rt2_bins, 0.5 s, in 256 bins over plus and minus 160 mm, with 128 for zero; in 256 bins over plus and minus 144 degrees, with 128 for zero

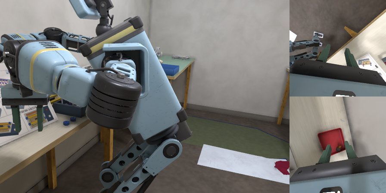R 709 -67 900, 47 7 -88, 80 -46 39, 42. L 329 387 950, 0 -1 -100, 100 9 0, 47. Base. Camera 109 1042 1250, -15 -94 -29, -99 14 6

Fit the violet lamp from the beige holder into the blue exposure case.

0 128 128 130 128 128 128 157 128 128 128 128 128 128 147 127 126 128
